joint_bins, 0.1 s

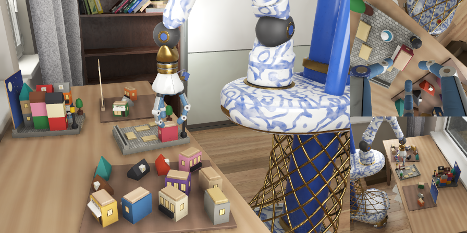R joints -28 31 -29 131 32 26 -125, 399 6 96, -1 -2 -100, -13 99 -1, 57, tips 0 -45 147, 28 16 146, -28 16 147. Torso joints 531. Base. Camera 617 835 447, -26 -89 -37, -96 28 -1

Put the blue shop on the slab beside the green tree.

118 132 128 120 128 132 134 102 128 128 128 128 128 128 128 128 128 128 128 128 128
